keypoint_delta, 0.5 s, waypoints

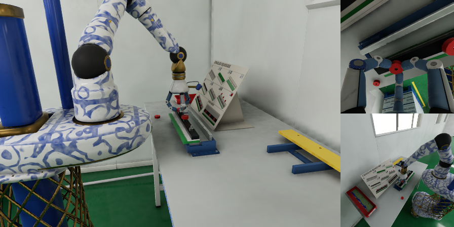R 31 332 1070, 0 100 0, -72 0 -70, 23, tips 0 -22 132, 15 10 131, -14 13 132. Base. Camera 406, -1 30 95, 100 4 0

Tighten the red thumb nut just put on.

R500500500505501502495501499t500498500i502501501m498501500 B500500500
